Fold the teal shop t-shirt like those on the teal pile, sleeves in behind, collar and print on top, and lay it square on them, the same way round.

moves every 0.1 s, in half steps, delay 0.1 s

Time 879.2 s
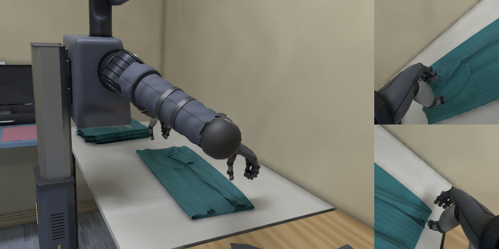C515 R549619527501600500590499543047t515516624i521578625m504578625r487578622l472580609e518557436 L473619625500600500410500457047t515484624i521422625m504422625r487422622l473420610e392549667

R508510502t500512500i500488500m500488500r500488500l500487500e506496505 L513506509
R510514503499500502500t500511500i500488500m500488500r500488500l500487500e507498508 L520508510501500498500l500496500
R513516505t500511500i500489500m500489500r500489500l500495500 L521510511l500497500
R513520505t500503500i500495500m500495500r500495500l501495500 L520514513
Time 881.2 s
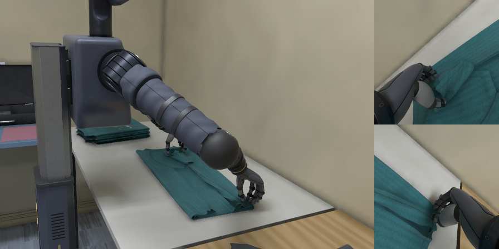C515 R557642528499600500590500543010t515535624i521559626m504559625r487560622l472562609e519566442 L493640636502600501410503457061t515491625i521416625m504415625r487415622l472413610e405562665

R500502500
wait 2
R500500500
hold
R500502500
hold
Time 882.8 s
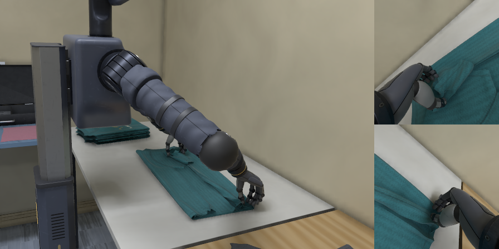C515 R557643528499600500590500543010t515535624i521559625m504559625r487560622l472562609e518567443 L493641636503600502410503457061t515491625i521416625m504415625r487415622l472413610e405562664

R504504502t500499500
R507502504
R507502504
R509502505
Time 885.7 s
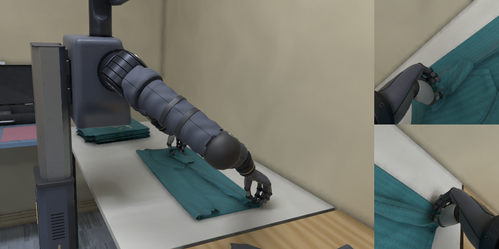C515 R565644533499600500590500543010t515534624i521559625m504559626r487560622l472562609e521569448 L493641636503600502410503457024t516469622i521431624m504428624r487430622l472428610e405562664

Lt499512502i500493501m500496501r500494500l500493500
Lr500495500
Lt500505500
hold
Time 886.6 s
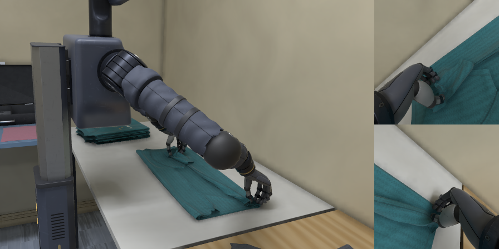C515 R565644533499600500590500543010t515534624i521559625m504559626r487560622l472562609e521569448 L493641636503600502410503457040t515480624i521426626m504425626r487427622l472424610e405562664

Lt501486497i500508499m500505499r500503500l500503500
Rt500501501 Lt501490498i500506499m500505500r500503500
Lt501491498i500506499m500505500r500503500l500503500
Lt500492498i500506499m500505499r500504500l500504500
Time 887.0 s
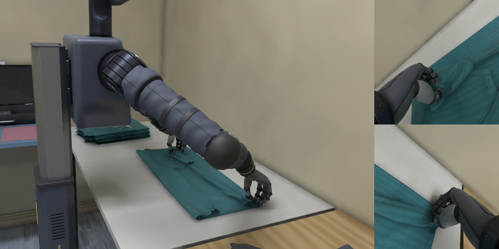C515 R565644533499600500590500543010t515534624i521559625m504559626r487560622l472562609e521569448 L493641636503600502410503457015t516463621i521435624m504431624r487432622l472430610e405562664

Lt500492498i499507499m500505499r500504500l500505500
Lm500504499r500504500
Lt501492498i500507499m500504500r500504500l500504499
Lt501491497i500507498m500504500r500504500
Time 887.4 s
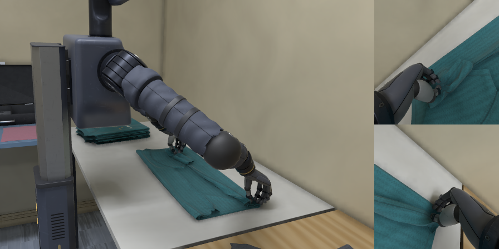C515 R565644533499600500590500543010t515534625i521559625m504559626r487560622l472562609e521569448 L493641636503600502410503457004t516457620i520440624m504437623r487437622l472435610e405562664

Lt501487495i500510497m500505499r500503500l500503500
Lt501485493i499512496m500505499r500503500l500503500
Lt502483491i499514495m500505498r500503500
Lt502480490i499516494m500506498l501503500
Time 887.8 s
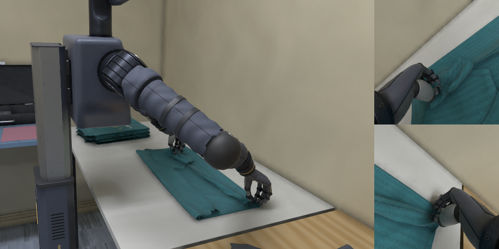C515 R565644533499600500590500543010t515534625i521559625m504559626r487560622l472562609e521569448 L493641636503600502410503457000t517456620i521440624m504441623r487441622l472439609e405562664

Rt501500499 Lt503479489i500517494
Lm500506498r500501500
Lt503478489i500518494m500507498r500502500l500502500
Li499518493
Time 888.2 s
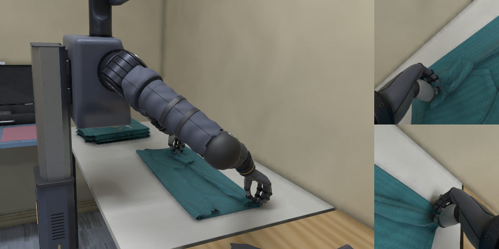C515 R565644533499600500590500543010t515534624i521559625m504559626r487560622l472562609e521569448 L493641636503600502410503457000t517455621i521440625m504443623r487443622l473442609e405562664

Lt502477488i498519493m501507498r500502500l500502500
Li498520492m501507497r500502500
Lt502476487l500501500
Rt500500501 Lm501507497l500501500
hold
Lr500501500
L498494499501500498500i498521492m500508497
L496486498
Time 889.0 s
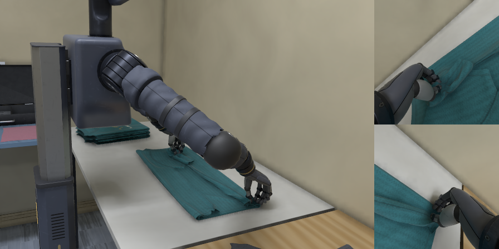C515 R565644533499600500590500543010t515534625i521559625m504559626r487560622l472562609e521569448 L493641636503600502410503457000t517455621i522440625m505444624r487447622l473445609e405562664

L495480497502500496500t502475487l500501500
L493478496500500496500r500501500
L489478494501500494500m500508496
L489480494503500495500t502474486i497522491l500501500
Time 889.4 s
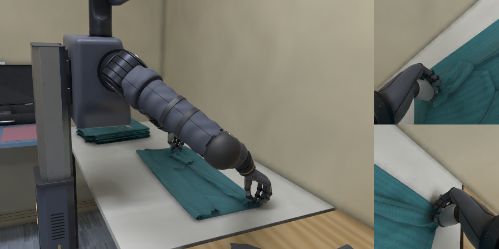C515 R565644533499600500590500543010t515534625i521559625m504559626r487560622l472562609e521569448 L492637636505600502410506457000t518455622i522440626m504444625r487448622l472446609e403561665

L485484494504500493500
L485488494504500493500
L486490493504500493500
Rt500501499 L486492493504500493500
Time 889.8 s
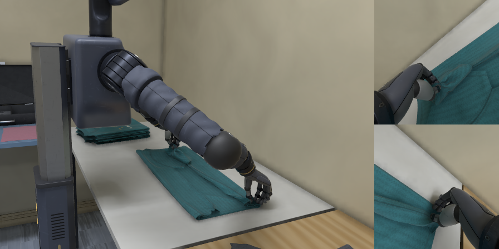C515 R565644533499600500590500543010t515534625i521559625m504559626r487560622l472562609e521569448 L489634634510599505410511457000t516455621i515440626m503445624r487448622l472447609e399559665

L486496493504500493500
L488498494504500493500
L493498496
hold
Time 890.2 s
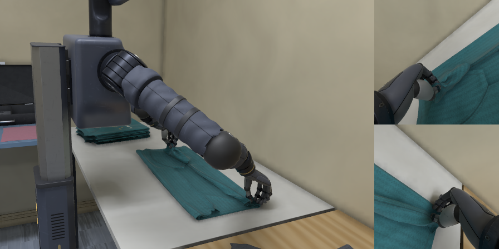C515 R565644533499600500590500543010t515534624i521559625m504559626r487560622l472562609e521569448 L486632633516599507411517458000t516455621i516440626m503445624r487448622l472447609e396559665

hold
hold
hold
Rt500500501
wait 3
L495502497502500496500
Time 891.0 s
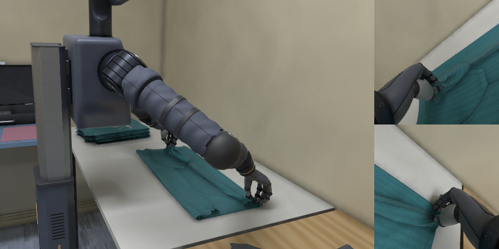C515 R565644533499600500590500543010t515534625i521559625m504559626r487560622l472562609e521569448 L486632633516598508411518458000t516455621i516439626m503445624r487448622l472447609e396559665

L488502494501500494500
L481504493502500492500
Rt500500499 L481504493505500491500
L480506490505500491500
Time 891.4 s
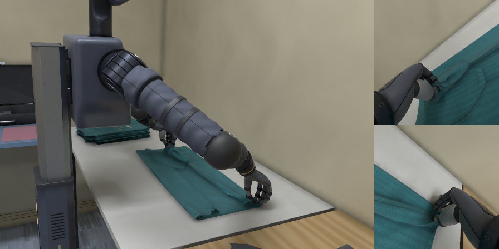C515 R565644533499600500590500543010t515534625i521559625m504559626r487560622l472562609e521569448 L484633632520598509412521458000t516455621i516439626m503445624r487448622l472447609e394559664

L480508487506500489500
L477512488506500489500
L479512489506500489500
L480514490505500491500e496508495
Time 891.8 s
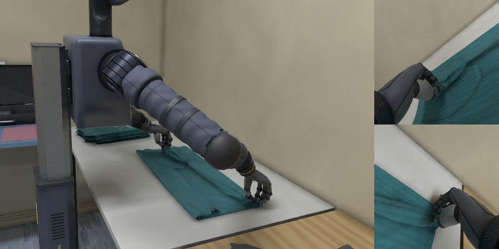C515 R565644533499600500590500543011t515534624i521559625m504559626r487560622l472562609e521569448 L480634630527595513414530459000t516455621i516439626m503445624r487448622l472447609e391560663

L483518489503500490500e498510495
L484520492503500490500
L484520492504500493500
L488516494503500495500
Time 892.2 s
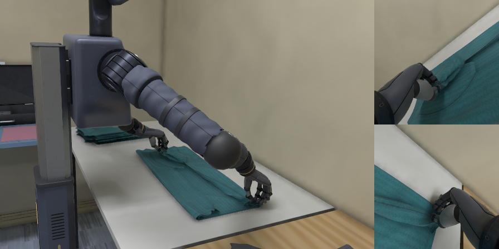C515 R565644533499600500590500543011t515534624i521559625m504559626r487560622l472562609e521569448 L476638628534593515416537460000t516454621i516439626m503445624r487448622l472447609e390562662

Rt500501501 L491514495503500495500
L495508497
L498504499
hold
